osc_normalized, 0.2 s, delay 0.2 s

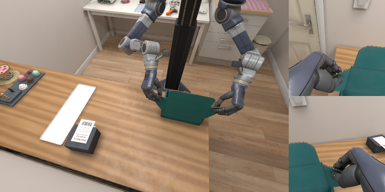R 643 -57 180, 26 59 -77, 92 -40 1, 0, tips 15 40 124, 22 51 126, 4 52 124, -12 52 122, -27 49 110. L 641 202 180, 27 -58 -77, -91 -41 0, 0, tips 16 -39 123, 24 -51 125, 4 -51 125, -12 -50 122, -27 -50 109. Base. Camera 1022 -19 712, -57 -17 -81, -26 96 -1

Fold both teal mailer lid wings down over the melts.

[-0.017, 0.014, 0.002, -0.004, -0.005, -0.221, 1.00, 0.000, 0.000, 0.000, 0.000, 0.000, 0.000, 0.000, 0.000, 0.000, 0.000, 0.000, 0.000, 0.000, 0.000, 0.000, -0.020, -0.012, -0.004, 0.008, -0.004, 0.209, 1.00, 0.000, 0.000, 0.000, 0.000, 0.000, 0.000, 0.000, 0.000, 0.000, 0.000, 0.000, 0.000, 0.000, 0.000, 0.000, 0.000, 0.000, 0.000]
